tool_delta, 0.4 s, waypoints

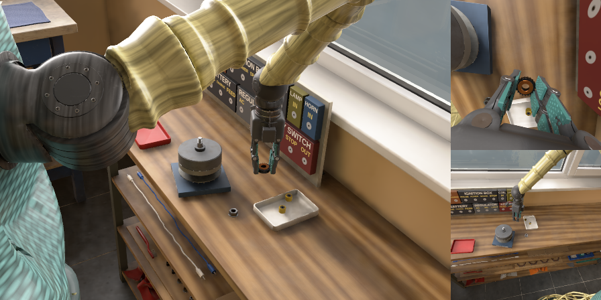R 122 818 1187, 0 100 -1, 100 0 4, 31. Base. Camera 898, 1 55 84, 100 -2 0

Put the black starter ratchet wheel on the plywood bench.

R499506556500501499469 B500500500
